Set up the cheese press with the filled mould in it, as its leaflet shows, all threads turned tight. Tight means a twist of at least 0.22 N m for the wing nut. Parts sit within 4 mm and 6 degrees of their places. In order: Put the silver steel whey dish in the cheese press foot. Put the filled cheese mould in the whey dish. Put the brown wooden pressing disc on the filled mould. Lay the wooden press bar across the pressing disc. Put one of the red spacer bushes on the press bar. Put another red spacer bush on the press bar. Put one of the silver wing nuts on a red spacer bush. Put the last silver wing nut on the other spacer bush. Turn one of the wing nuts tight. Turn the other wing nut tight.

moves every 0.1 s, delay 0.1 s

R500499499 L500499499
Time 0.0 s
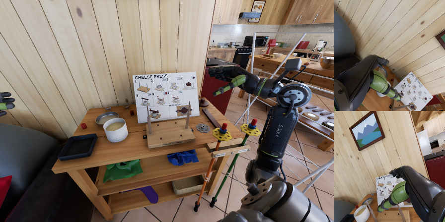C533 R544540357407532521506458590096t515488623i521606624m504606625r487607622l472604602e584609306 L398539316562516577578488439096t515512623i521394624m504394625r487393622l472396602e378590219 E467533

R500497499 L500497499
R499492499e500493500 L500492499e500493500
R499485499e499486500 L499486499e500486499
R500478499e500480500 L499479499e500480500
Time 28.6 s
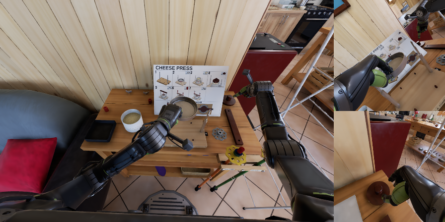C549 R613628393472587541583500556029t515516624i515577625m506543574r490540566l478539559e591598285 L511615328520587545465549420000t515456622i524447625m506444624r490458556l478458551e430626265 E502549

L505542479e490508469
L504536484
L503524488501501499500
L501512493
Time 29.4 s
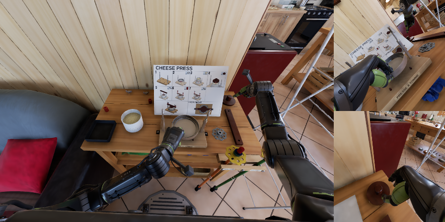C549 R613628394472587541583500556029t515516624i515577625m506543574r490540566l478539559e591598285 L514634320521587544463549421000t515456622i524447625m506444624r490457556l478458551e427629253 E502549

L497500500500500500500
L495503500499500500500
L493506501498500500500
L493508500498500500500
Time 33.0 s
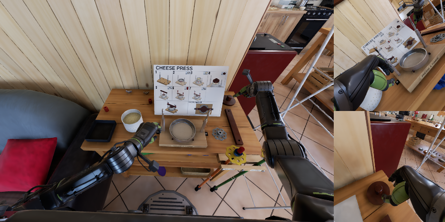C549 R613628394472587541583500556029t515516624i515577625m506543574r490540566l478539559e591598285 L481627321520589541462546420016t515468624i524438625m506438625r490460566l478460559e394614251 E502549

L455493513l501501501
L455493514501500500500
L455493514
L456493514
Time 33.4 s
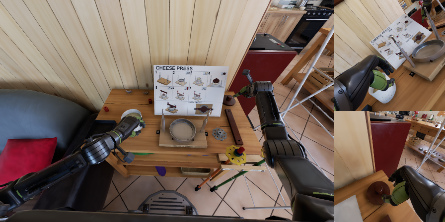C549 R613628394472587541583500556029t515516624i515577625m506543574r490540566l478539559e592598285 L462624328520588542462547420016t515468624i524438625m506438625r490460566l479461560e378596247 E502549

L456492514500501500500
L458491513
L465492510
L475493507
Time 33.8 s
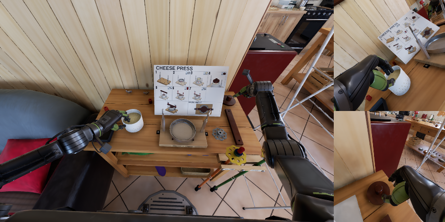C549 R613628394472587541583500556029t515516624i515577625m506543574r490540566l478539559e592598285 L444621333521588542461547421016t515468624i524438625m506438625r490460566l479461560e369577244 E502549

L487496503
L497498500501500500500
hold
hold
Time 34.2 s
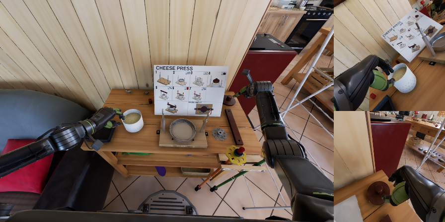C549 R613628394472587541583500556029t515516624i515577625m506543574r490540566l478539559e592598285 L441620335521588542461547421016t515468624i524438625m506438625r490460566l479461560e367574243 E502549

hold
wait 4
L502505502t500503500i500497500m500497500
L503512505
L503516508
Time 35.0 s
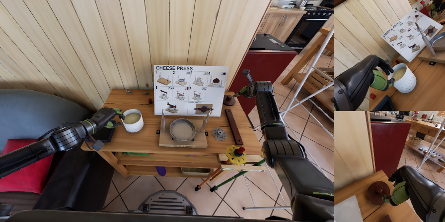C549 R613628394472587541583500556029t515516624i515577625m506543574r490540566l478539559e592598285 L442622335521588542461547421018t515470624i524437625m506437625r490460566l479461560e369577244 E502549

L503518508
L502517505
L501514502
L500513499
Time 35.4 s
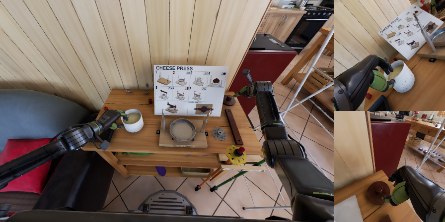C549 R613628394472587541583500556029t515516624i515577625m506543574r490540566l478539559e592598285 L443630338521588542461547421021t515471624i524435625m506435625r490460566l479461560e371585245 E502549

L500512499
L500510499
L500507499
L500503499
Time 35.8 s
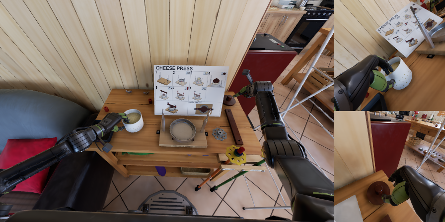C549 R613628394472587541583500556029t515516624i515577625m506543574r490540566l478539559e592598285 L443635338521588542461547421021t515471624i524435625m506435625r490460566l479461560e373588244 E502549

hold
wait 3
L500498499
hold
hold
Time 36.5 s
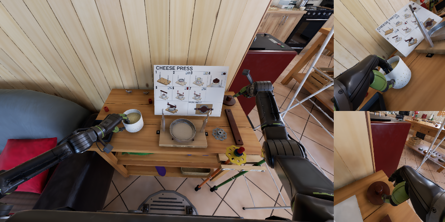C549 R613628394472587541583500556029t515516624i515577625m506543574r490540566l478539559e592598285 L443635338521588542461547421021t515471624i524435625m506435625r490460566l479461560e373588244 E502549

hold
Lt500495500i500504500m500504500
L500500500
Li500505500m500504500
L500501499t500496500i500505500m500505500
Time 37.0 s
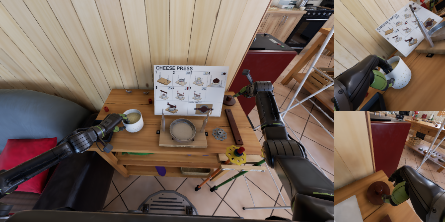C549 R613628394472587541583500556029t515516624i515577625m506543574r490540566l478539559e592598285 L443635339521588542461547421013t515467624i524439625m506439625r490460566l479461560e373588244 E502549

Lt500497500i500505500
L500500499t500496500i500505500m500505500
L500500499t500496500i500505500m500505500
Lt500496500i500505500m500505500
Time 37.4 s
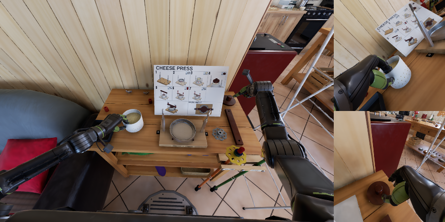C549 R613628394472587541583500556029t515516624i515577625m506543574r490540566l478539559e592598285 L442636339521588542461547421004t515463624i524444626m506444625r490460566l479461560e373589244 E502549

Lt500496500i500500499m500500499
L500500498t501492497i498506497m500505497
Lt504471486i496517493m499515492r500499498l500500498
Lt507457471i494526487m498524485r500500497
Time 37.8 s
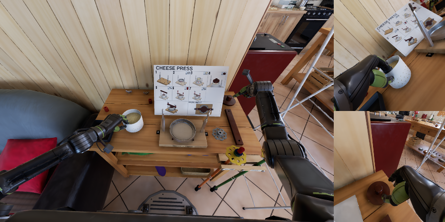C549 R613628394472587541583500556029t515516624i515577625m506543574r490540566l478539559e592598285 L442636339521588542461547421000t515459624i524445625m508445625r490460566l479461559e373589244 E502549

Lt508454465i493528484m496526483l501500497
L500495499501500500500t508454466i492528485r500500497
L500490499503500499500m497527482r500500497l501499497
L503484500505500498500i493527485r500500497
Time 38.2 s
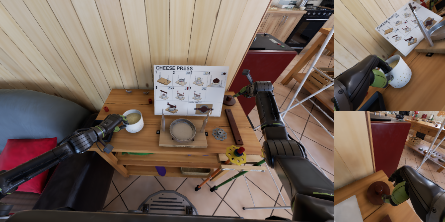C549 R613628393472587541583500556029t515516624i515577625m506543574r490540566l478539559e592598285 L442635338521588543461548421000t514458623i524447625m507446625r490460562l479461556e373588243 E502549

L509480501505500497500r500500497l500500498
L523475505504501498500t511454466m497528480r500500497l500500498e506507514
L537472509e511513527
L543469511502501499500i493525486r500499498l500499498
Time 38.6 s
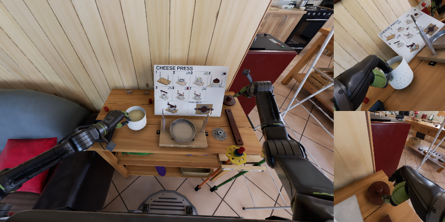C549 R613627394472587541583500556029t515516624i515577625m506543574r490540566l478539559e592598285 L452626341523586546462552423000t513458623i523449625m507445626r491460559l479460553e376591249 E502549

L542467510501502499500
L540464508
L538463506501502500500t512454466i493524486m497529479r499499499l500499499
L537461504
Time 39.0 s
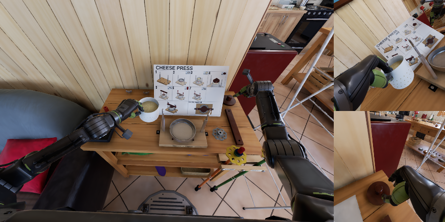C549 R613628393472587541583500556029t515516624i515577625m506543574r490540566l478539559e592598284 L469612345524586545460551424000t512458623i524449625m507445626r490459558l479459552e384597264 E502549

L537460502502502499500
L538461500t513454466r500499499
L538463497501502499500
L540469491501502499500
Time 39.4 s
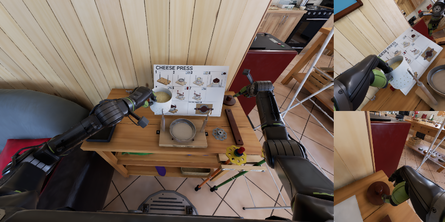C549 R613628393472587541583500556029t515516624i515577625m506543574r490540566l478539559e592598284 L486597346525586545458552425000t512458623i524449625m507445626r490458557l478459551e398599281 E502549

L541478485501502499500e537502528
L539495478501502499500e533508516
L534513474501502499500
L526529472501502499500
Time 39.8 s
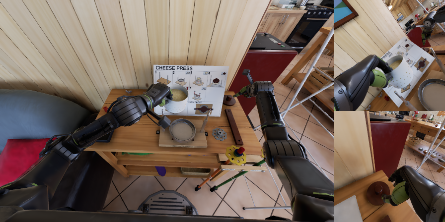C549 R613628393472587541583500556029t515516624i515577625m506543574r490540566l478539559e591598284 L503595338527585545456552427000t512458623i524449625m507445626r490458556l478459551e412603288 E502549

L519536473501502499500
L514540475
L512541477501501499500t514454466m497530478r500499499e502521474
L509533481
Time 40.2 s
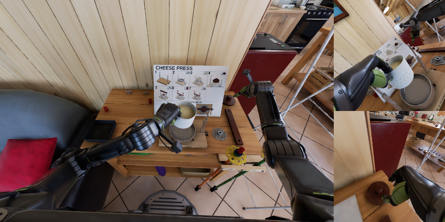C549 R613628393472587541583500556029t515516624i515577625m506543574r490540566l478539559e591598284 L510613328528585544455552428000t512458623i524449625m507445626r490458556l478459551e416614278 E502549

L505523486501501499500
L502510493
L500502497
hold
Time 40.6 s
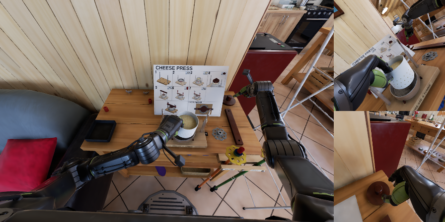C549 R613628393472587541583500556029t515516624i515577625m506543574r490540566l478539559e591598285 L512620324528585544454552428000t513458623i524449625m507445626r490457556l478459551e415617273 E502549

hold
L496500503498500499500
L493502506494500499500
L492503508493499499500t515454465m497530476
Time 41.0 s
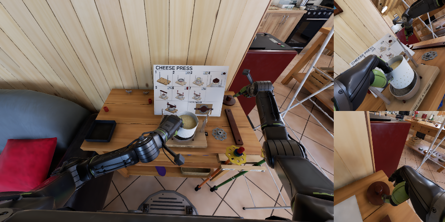C549 R613628393472587541583500556029t515516624i515577625m506543574r490540566l478539559e591598285 L511621326528587540454549426000t513458623i524449625m507445626r490457556l478459551e414616274 E502549

L494502507494499498500
L496504504496500498500
L498506501499500499500
L500505501
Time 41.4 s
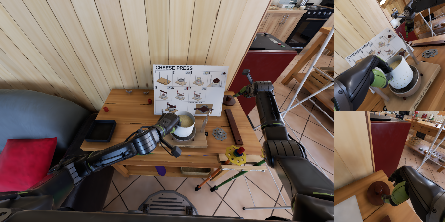C549 R613628393472587541583500556029t515516624i515577625m506543574r490540566l478539559e591598284 L510624328529590534455544422000t513458623i524449625m506446626r490457556l478459551e413615275 E502549

L501502503502500499500
L500503500505500497500
L497506495507500495500
L495506493506500495500
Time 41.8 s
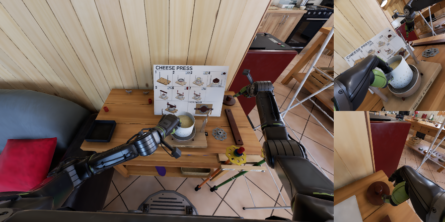C549 R613628393472587541583500556029t515516624i515577625m506543574r490540566l478539559e591598284 L510627328531587538456549424000t513458623i524449625m506446626r490457556l478459551e412617271 E502549

L495504494505500496500
L497502496
hold
hold
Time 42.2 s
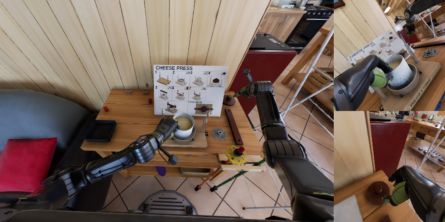C549 R613628394472587541583500556029t515516624i515577625m506543574r490540566l478539559e591598285 L509629327534584542458553427000t513458623i524449625m506446625r490457556l478459551e411619267 E502549

L499496499
L499493499
L499489498501500499500
L499485498
L499483498
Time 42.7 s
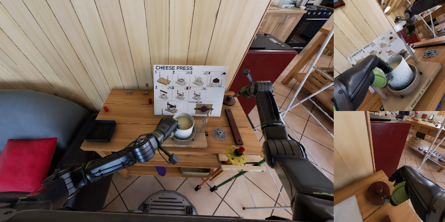C549 R613628393472587541583500556029t515516624i515577625m506543574r490540566l478539559e591598284 L509626327534585542458553426000t513458623i524449625m506446625r490457556l478459551e411618268 E502549

L499485499
L499487499e500494509
L499490499e500495507
Le500498503
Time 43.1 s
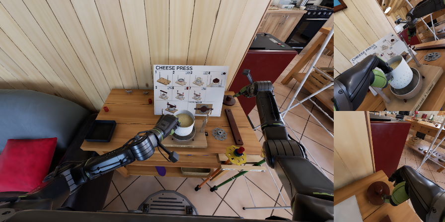C549 R613628393472587541583500556029t515516624i515577625m506543574r490540566l478539559e591598285 L509621327534584542458553426000t513458623i524449625m506446625r490457556l478459551e411616271 E502549

hold
hold
hold
Lt516454465m497530476
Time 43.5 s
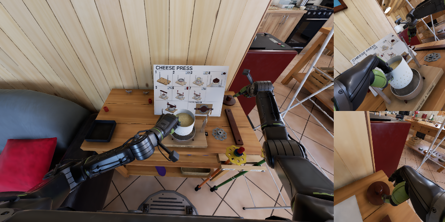C549 R613628393472587541583500556029t515516624i515577625m506543574r490540566l478539559e591598284 L509621327534584542458553426000t513458623i524449625m506446625r490457556l478459551e411616271 E502549

hold
L498497499
hold
hold
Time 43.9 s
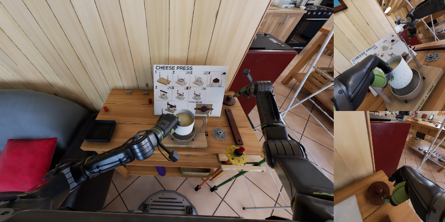C549 R613628393472587541583500556029t515516624i515577625m506543574r490540566l478539559e591598284 L509621327534584542458553426000t514458623i524448625m507446625r490457556l478459551e411616271 E502549

hold
L500498498498500501500
L502499498495500504500
L503500498493500505500
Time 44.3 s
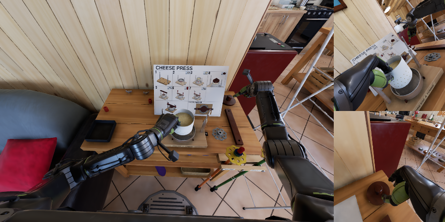C549 R613628393472587541583500556029t515516624i515577625m506543574r490540566l478539559e591598285 L509621327532586539457550425000t515458623i524448625m506446625r490457556l478459551e412615274 E502549

L503501498494500504500
L501503498497500502500
L500505499
L500504501
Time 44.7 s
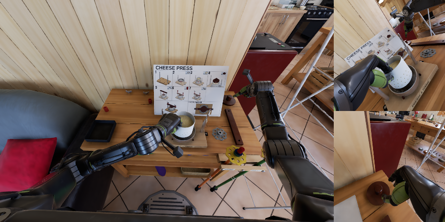C549 R613628393472587541583500556029t515516624i515577625m506543574r490540566l478539559e591598284 L510623326527591532454541421000t515458623i524448625m506446625r490457556l478459551e415615276 E502549

L501502503502500499500
L500504500504500497500
L497506496507500496500
L495506493507500496500
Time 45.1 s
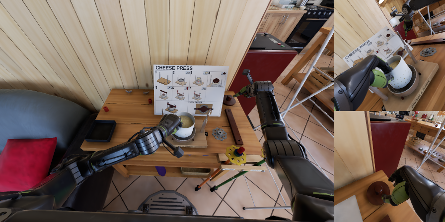C549 R613628393472587541583500556029t515516624i515577625m506543574r490540566l478539559e591598284 L511626327528589535455545423000t515458623i524448625m506447625r490457556l478459551e414617272 E502549

L496504493505500497500
L498502495503500498500
hold
hold
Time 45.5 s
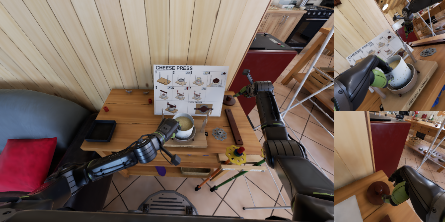C549 R613628393472587541583500556029t515516624i515577625m506543574r490540566l478539559e591598285 L510628325531586540456550426000t515458623i524448625m506447625r490457556l478459551e412618269 E502549

hold
hold
L498495499
L498491499
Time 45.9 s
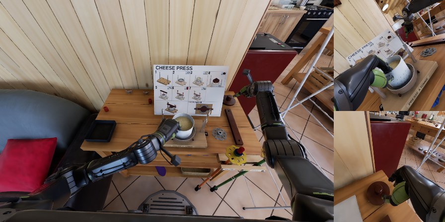C549 R613628393472587541583500556029t515516624i515577625m506543574r490540566l478539559e591598285 L510628325531586540456550426000t515458623i524448625m506447625r490457556l478459551e412618269 E502549

L499488499
L500486498
L500485498
L499485498
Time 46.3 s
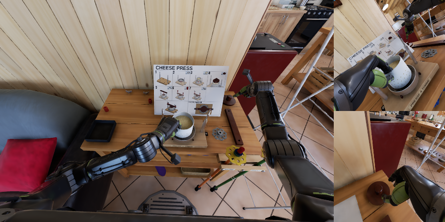C549 R613628393472587541583500556029t515516624i515577625m506543574r490540566l478539559e591598284 L510624325531586540456550425000t515459623i524448625m506447625r490457556l478459551e413617271 E502549

L498487499
L498490499
L499494499
hold
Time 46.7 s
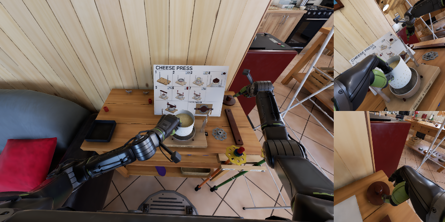C549 R613628393472587541583500556029t515516624i515577625m506543574r490540566l478539559e591598284 L510621325531586540456550425000t515459623i524448625m506447625r490457556l478459551e413617272 E502549

hold
hold
L500498500498500501500
L502500500495500504500
